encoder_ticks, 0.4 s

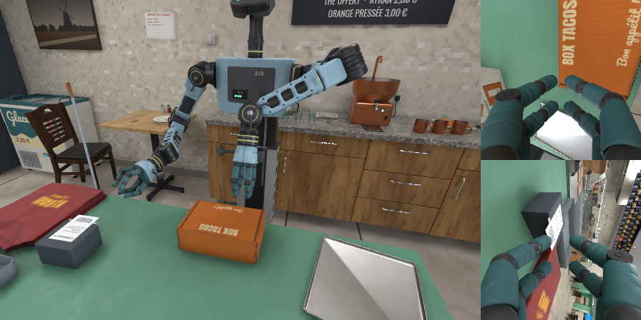R joints -12 33 -15 109 -41 -41 75, 537 -337 917, 91 -28 -29, 28 -8 96, 20, tips 18 -18 131, 19 18 131, -19 18 131, -19 -18 131. L joints 109 25 -124 100 79 -57 83, 537 92 989, 38 2 -93, -93 -5 -38, 8, tips 19 12 131, 19 -12 131, -19 -11 131, -19 12 131. Torso joints 772. Base. Camera 1120 253 1364, -88 -25 -41, -29 96 2
1916,2422,1872,3283,1585,1576,2900,20,18,-18,131,19,18,131,-19,18,131,-19,-18,131,3284,2331,641,3189,2944,1397,2988,8,19,12,131,19,-12,131,-19,-11,131,-19,12,131,772,0,0,2048

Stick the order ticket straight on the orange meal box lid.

2077,2338,1872,2853,1023,1666,3461,20,18,-18,130,19,18,131,-19,18,131,-19,-18,131,3283,2330,640,3189,2944,1398,2988,0,19,-1,125,19,8,122,-19,9,121,-19,-7,122,772,0,0,2048
